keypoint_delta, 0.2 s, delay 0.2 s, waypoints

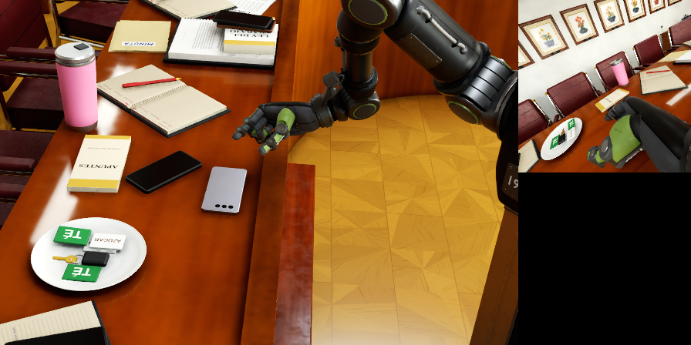R 14 751 1222, -63 43 -65, -68 9 73, 38, tips 16 14 113, 17 86 112, 6 50 70, -12 46 63, -26 44 58. Camera 912, 2 56 83, 100 -4 0

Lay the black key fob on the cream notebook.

R390489416510560539515542532t499499499i499501499m500500500r500500500l500501500
